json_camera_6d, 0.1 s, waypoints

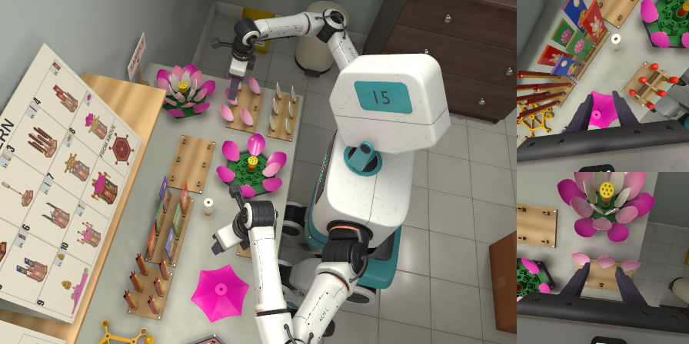R -82 -283 1479, -19 47 86, 17 -85 50, 61. L -90 194 1166, -35 39 85, 78 -37 50, 46. Base. Camera 1265, 12 -48 -87
{"right": {"position": [-0.082, -0.283, 1.479], "rotation": [-0.966, -0.245, -0.078, 0.175, -0.848, 0.501], "gripper": 0.061}, "left": {"position": [-0.090, 0.194, 1.166], "rotation": [-0.512, -0.841, 0.176, 0.783, -0.373, 0.497], "gripper": 0.046}, "base": [0.000, 0.000, 0.000]}

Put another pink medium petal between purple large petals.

{"right": {"position": [-0.091, -0.281, 1.501], "rotation": [-0.965, -0.249, -0.088, 0.174, -0.851, 0.495], "gripper": 0.061}, "left": {"position": [-0.090, 0.194, 1.165], "rotation": [-0.510, -0.842, 0.174, 0.786, -0.374, 0.493], "gripper": 0.046}, "base": [0.001, 0.000, 0.000]}
